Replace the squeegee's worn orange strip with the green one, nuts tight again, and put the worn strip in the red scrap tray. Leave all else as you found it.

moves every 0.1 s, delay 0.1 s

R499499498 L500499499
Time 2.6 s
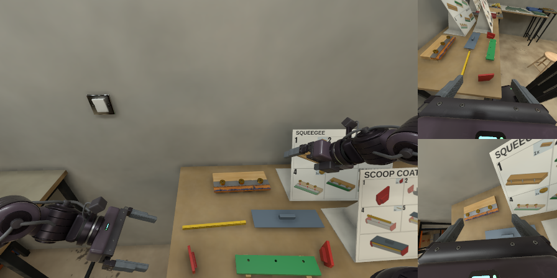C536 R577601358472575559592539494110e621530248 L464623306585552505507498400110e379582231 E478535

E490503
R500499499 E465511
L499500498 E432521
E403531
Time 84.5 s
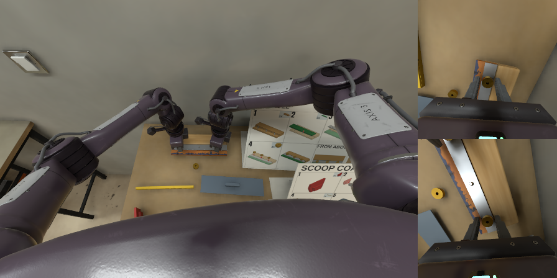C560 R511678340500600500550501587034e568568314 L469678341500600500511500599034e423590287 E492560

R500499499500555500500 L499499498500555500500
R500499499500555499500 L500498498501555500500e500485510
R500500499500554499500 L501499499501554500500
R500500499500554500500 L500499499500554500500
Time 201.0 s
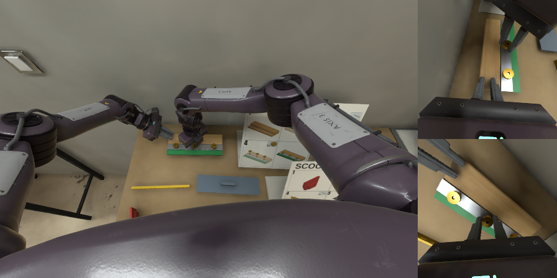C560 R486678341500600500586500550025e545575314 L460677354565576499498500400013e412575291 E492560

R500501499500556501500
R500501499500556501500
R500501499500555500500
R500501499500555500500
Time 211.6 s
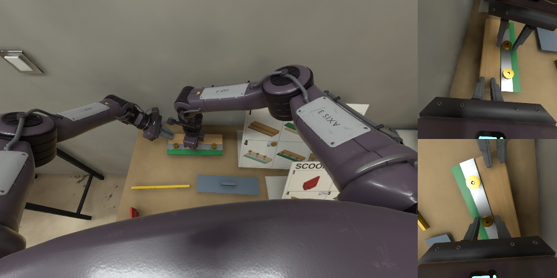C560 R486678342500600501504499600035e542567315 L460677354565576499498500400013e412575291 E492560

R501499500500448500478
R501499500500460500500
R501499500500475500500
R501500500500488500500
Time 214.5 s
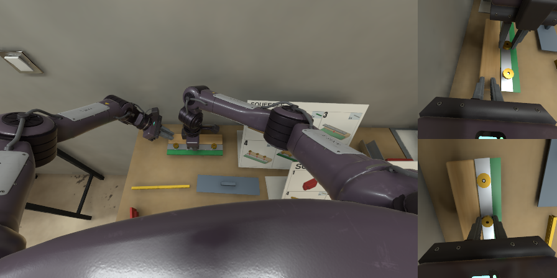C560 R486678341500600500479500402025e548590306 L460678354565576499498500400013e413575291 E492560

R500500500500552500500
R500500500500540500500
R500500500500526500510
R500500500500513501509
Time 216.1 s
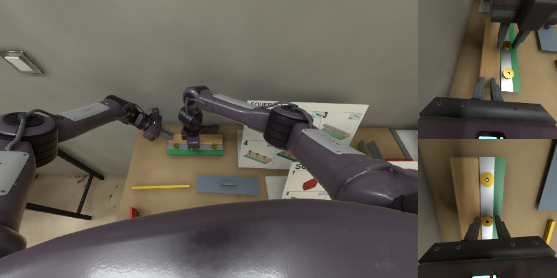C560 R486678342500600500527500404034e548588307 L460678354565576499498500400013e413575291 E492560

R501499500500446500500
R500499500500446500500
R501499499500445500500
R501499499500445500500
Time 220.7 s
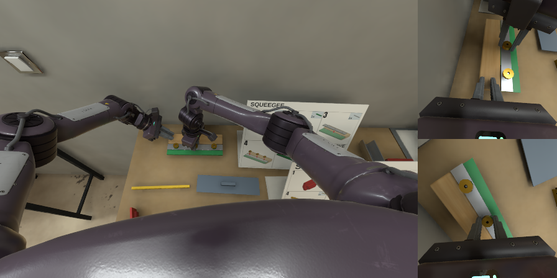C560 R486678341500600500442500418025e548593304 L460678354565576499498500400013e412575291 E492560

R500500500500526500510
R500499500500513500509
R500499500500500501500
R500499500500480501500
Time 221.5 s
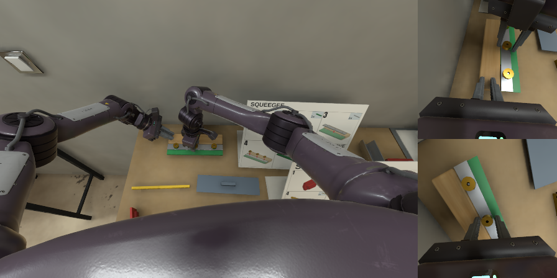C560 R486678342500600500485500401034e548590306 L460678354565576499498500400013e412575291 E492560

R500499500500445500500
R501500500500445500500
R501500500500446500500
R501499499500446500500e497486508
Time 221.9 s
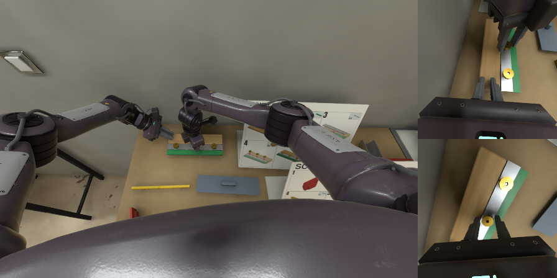C560 R486678342500600500564500423034e548586309 L460678354565576499498500400013e412575291 E492560

R501499499500446500500
R501499500500446500500
R500500500500446500500
R500499500500446500500
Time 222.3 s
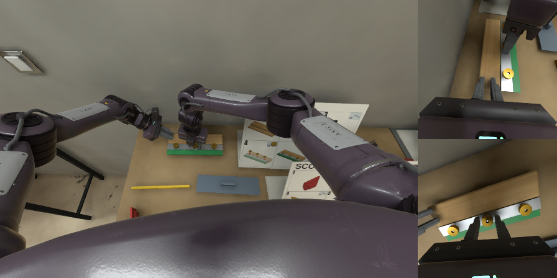C560 R486678342500600500600500496034e546579312 L460677354565576499498500400013e412575291 E492560

R500499499500445500500
R501499499500445500500
R501500500500446500500
R501500500500446501500
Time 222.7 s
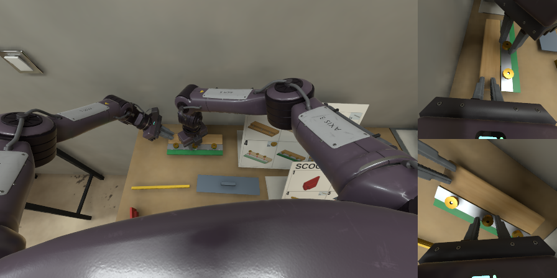C560 R486678342500600500570500572034e545574314 L460677354565576499498500400013e412575291 E492560

R501499499500446500500
R501499500500446500500
R500499500500446500500
R500500500500446500500
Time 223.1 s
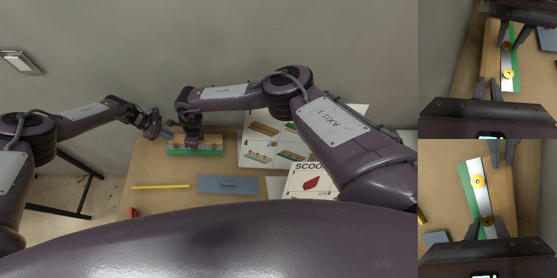C560 R486678342500600500494500600034e542567315 L460677354565576499498500400013e412575291 E492560

R501500499500448500479
R501499499500460500500
R501499500500475500500
R500500500500488500500
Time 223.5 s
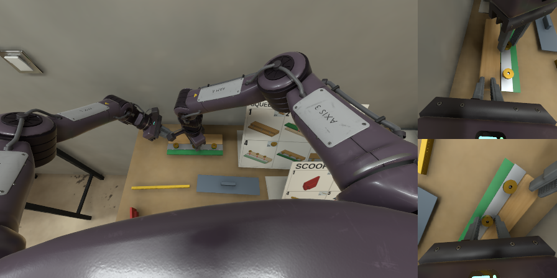C560 R486678341500600500437500578026e539562316 L460677354565576499498500400013e412575291 E492560

R500500500500496500500
hold
hold
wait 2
R500500500500521500500
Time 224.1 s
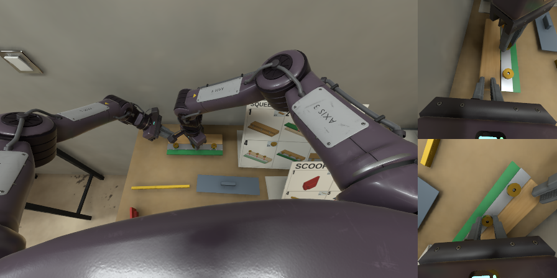C560 R486678342500600500435500576025e539562316 L460677354565576499498500400013e412575291 E492560

R500500500500542500500
R500500500500551501500
R500500500500554501500
R500500500500555501500
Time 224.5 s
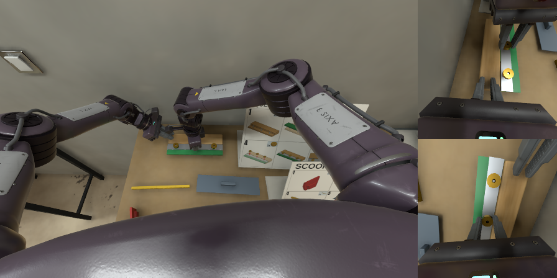C560 R486678341500600500500500600025e542568315 L460677354565576499498500400013e412575291 E492560

R500500500500555500500
R500500499500555500500
R500500499500555500500
R500500499500555501500
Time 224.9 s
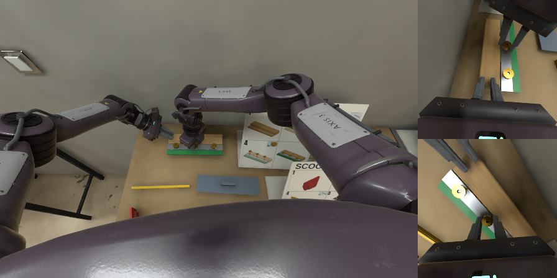C560 R486678341500600500575500566025e545575313 L460677354565576499498500400013e412575291 E492560

R500500499501554501500
R500500499500554500500
R500500499500555500500
R500500499500555500500e500509495
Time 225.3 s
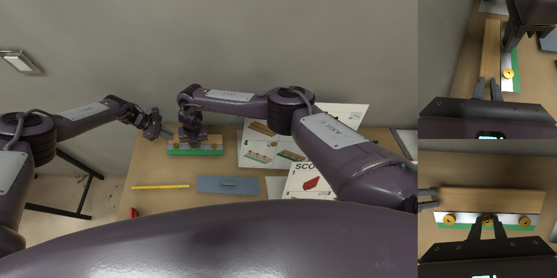C560 R486678342500600500599500489025e547581311 L460677354565576499498500400013e412575291 E492560

R500500499500554501500
R500500499500554501500
R500500499500554501500
R500500499500554501500
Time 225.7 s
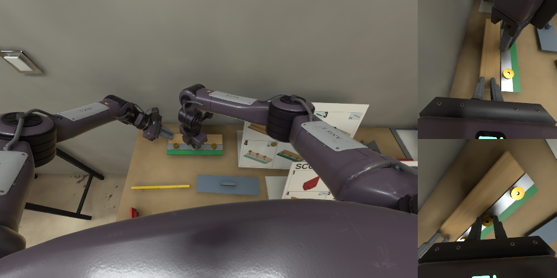C560 R486678341500600500559500419025e548585309 L460677354565576499498500400013e412575291 E492560

R500500499500555501500
R500500499500555500500
R500500499500554500500
R500500499500554501500
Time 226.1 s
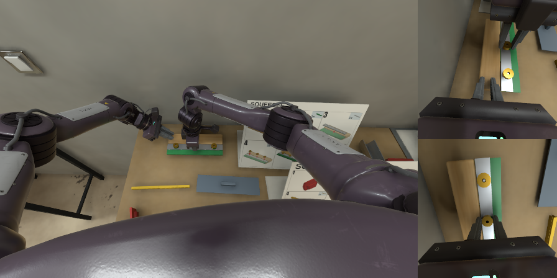C560 R486678341501600500479500402025e547590306 L460677354565576499498500400013e412575291 E492560

R500500499500552501500
R500500499500540501500
R500500499500526500500
R500500499500513500500
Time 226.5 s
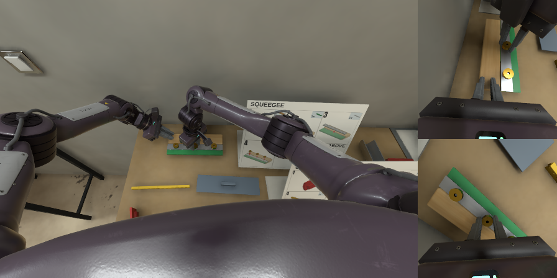C560 R486678341500600500426500432025e547594303 L460677354565576499498500400013e412575291 E492560

hold
hold
R500500499500499500510
hold
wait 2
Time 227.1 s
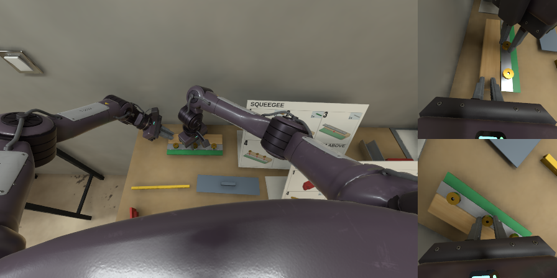C560 R486678341500600500424500435025e547594303 L460677354565576499498500400013e412575291 E492560

hold
hold
R501500500500496500500
R501500500500477500500
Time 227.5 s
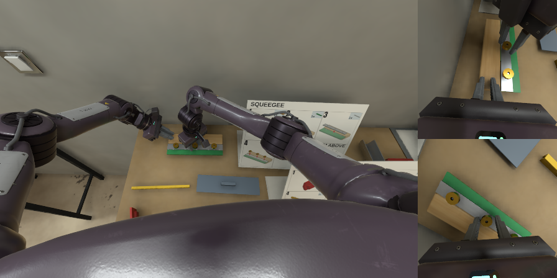C560 R486678341500600500425500434035e547594303 L460677354565576499498500400013e412575291 E492560

R501499500500457500500
R501499500500447500500
R501499500500445500500
R501499500500446500500
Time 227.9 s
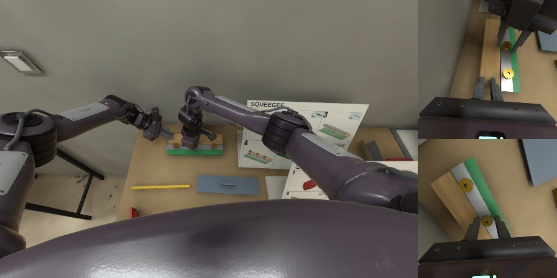C560 R486678341500600500481500402035e548590306 L460677354565576499498500400013e412575291 E492560

R501499500500446500500e498485509
R501499499500446500500
R501499500500446500478
R500500499500445500500
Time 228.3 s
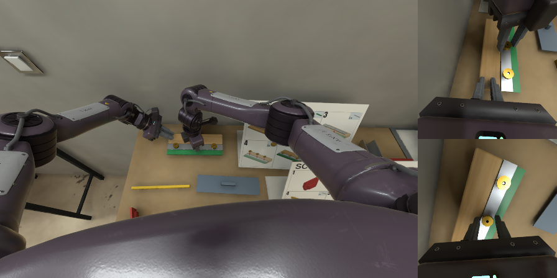C560 R486678341500600500560500420035e548584309 L460677354565576499498500400013e412575291 E492560

R500499500500449500500
R501499500500469500500
R501499500500490500500
hold
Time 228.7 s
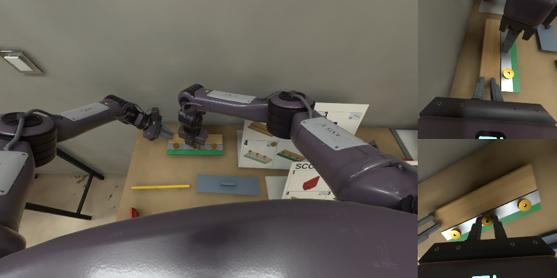C560 R486678341500600500594500467024e547581311 L460677354565576499498500400013e412575291 E492560

R501499500500500500500
hold
R501499500500504500500
R501499500500523500500
R501499500500544500500
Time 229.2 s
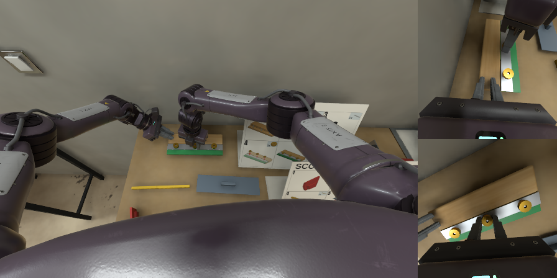C560 R486678341500600500592500460024e547582310 L460677354565576499498500400013e412575291 E492560

R501499500500553500500
R501499500500555500500
R501499500500554500500
R501499499500554500500
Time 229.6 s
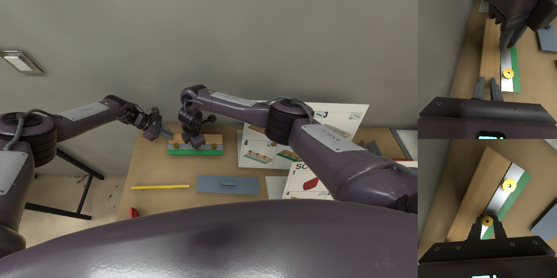C560 R486678341500600500535500406024e548588307 L460677354565576499498500400013e412575291 E492560

R501499499500555500500
R501499499500555500500
R501499499500554500500
R501499499500553500500
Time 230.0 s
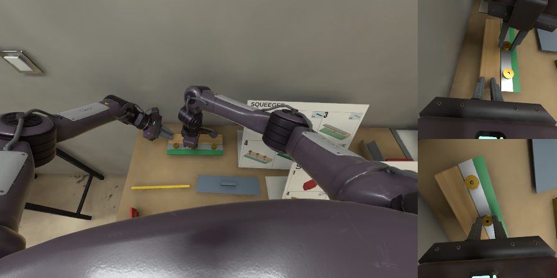C560 R486678342500600500454500411024e548592304 L460677354565576499498500400013e412575291 E492560

R501499499500550500500
R501499498500544500500
R501499498500527501500
hold
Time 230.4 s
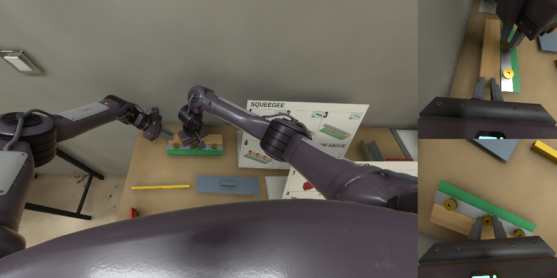C560 R486678341500600500408500461024e547596301 L460677354565576499498500400013e412575291 E492560

R501499499500502500500
hold
hold
R501499499500510500500
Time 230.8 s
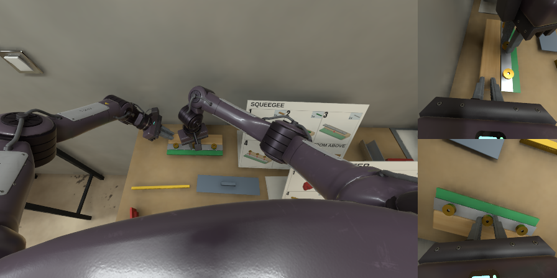C560 R486678341500600500407500464024e547596301 L460677354565576499498500400013e412575291 E492560

R501499499500518500500
R501499499500514500500
hold
hold
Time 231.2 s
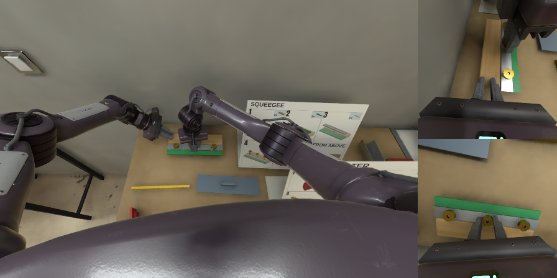C560 R486678341500600500402500480024e547597300 L460677354565576499498500400013e412575291 E492560

R501499500500515500500
R501499500500526500500e498500499
R501499500500519500500
hold
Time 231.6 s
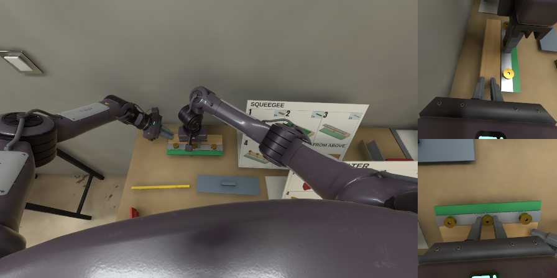C560 R486678341500600500400500505025e547598300 L460678354565576499498500400013e412575291 E492560

hold
R501499499500500500514
hold
hold
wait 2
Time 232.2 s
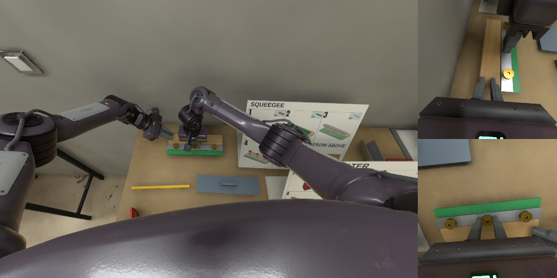C560 R486678341500600500400500505031e547598300 L460678354565576499498500400013e412575291 E492560

hold
R500500500
hold
L500504497
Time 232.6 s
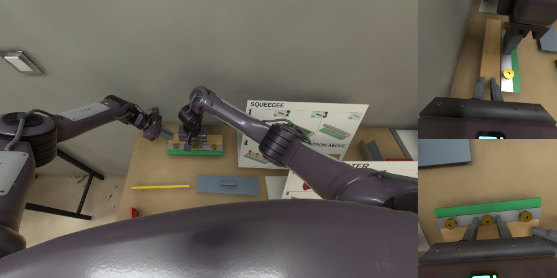C560 R486678342500600500400500505039e547598300 L460678354565576499498500400013e412575291 E492560

R501498499 L500500497
R501495499 L500493496
R501489498 L500484494499498502500
R502482498501498501531 L499477491498494503540
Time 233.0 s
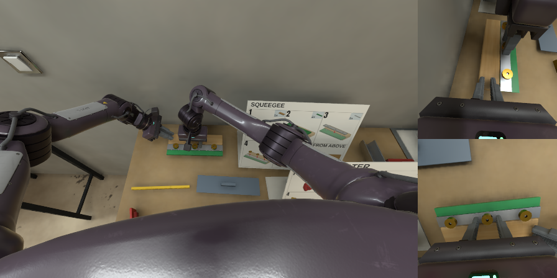C560 R486676341500600500400500505039e547597299 L460675352564577499499499400013e408572289 E492560

R507477496503492501500e516483515 L497477484496489506540
R514476493504485501500e528473523 L496480478495484509540
R525479489506474500500e540471521 L495483472494478510540
R533482485508463499500e550469516 L493484468494473511540
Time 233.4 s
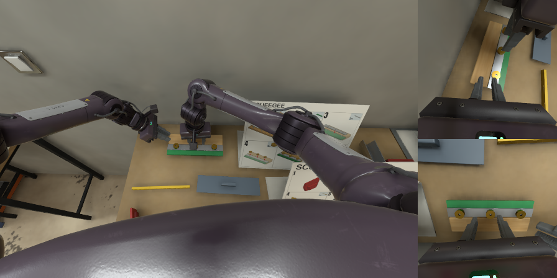C560 R492666339498600507402499481058e561589306 L458666344553584508524493403033e394565280 E492560

R538483483510457498500e552459514 L493484465495471511537
R540484481510454497500e551455509 L493484464496470510500
R541485480511453495500e549465498 L493485464498469509500
R540485481512454494500e548476488 L492485465500469508500
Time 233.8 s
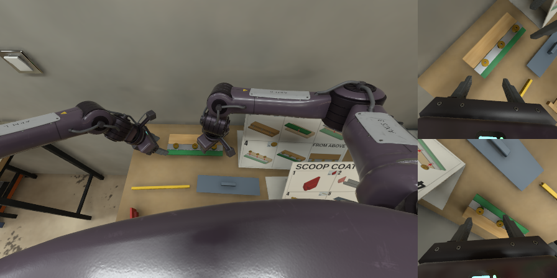C560 R508659331494598521436512424070e584572309 L453659329532592523566496425070e382561267 E492560

R540485481513455492500e548483480 L492485465502469506500
R539485482514456490500 L492485465503469505500
R535486484513460489500 L492486468504472504500
R530488486512466490500 L493488474505476503500
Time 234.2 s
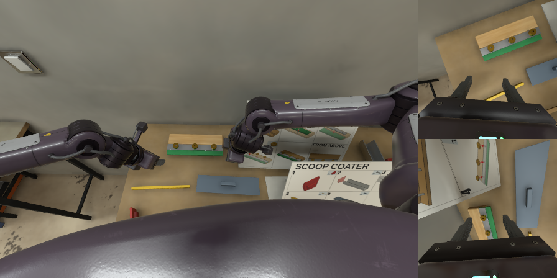C560 R524653324489593535499535406070e604564299 L449652314511592537593504462070e377561259 E492560

R521492490509476492500 L495492482504483502500
R512495494505485495500 L498496490502490501500
R505498498502492497500 L499498496501495500500
R501499499
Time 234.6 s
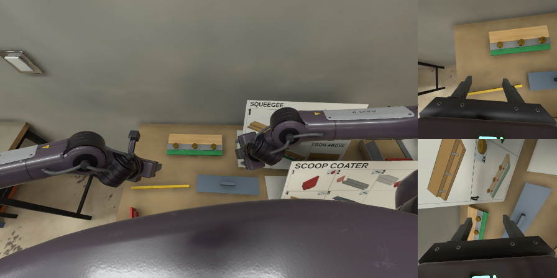C560 R531650321487591540526542413070e612561292 L448650309502591542598507480070e376562259 E492560

L499500499
hold
hold
hold
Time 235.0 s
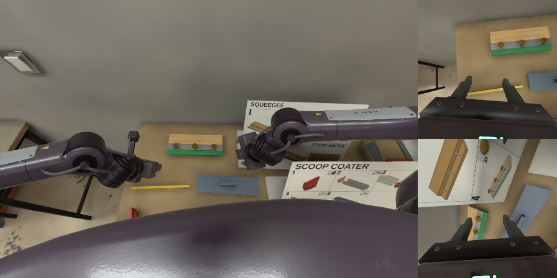C560 R531650321487591540526542413070e613561291 L448650309502591542598507480070e377562258 E492560

L500500499
R500501498 L499501499
hold
hold
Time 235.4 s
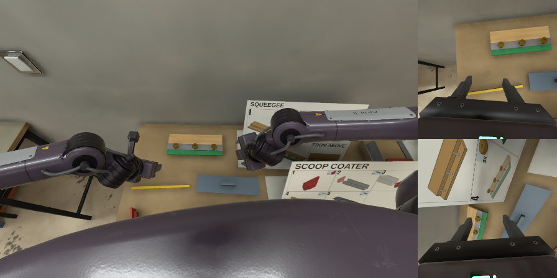C560 R531650320487591540526542413070e612561291 L447650309502591542598507480070e376562258 E492560

hold
hold
hold
hold
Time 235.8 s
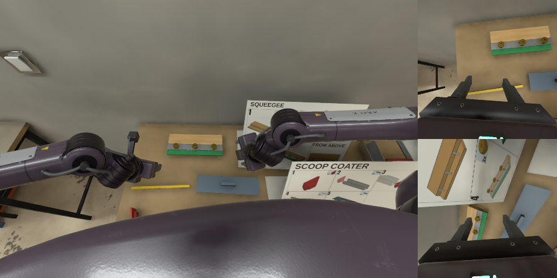C560 R531650320487591540526542413070e612561292 L447650309502591542598507480070e376562258 E492560

hold
hold
hold
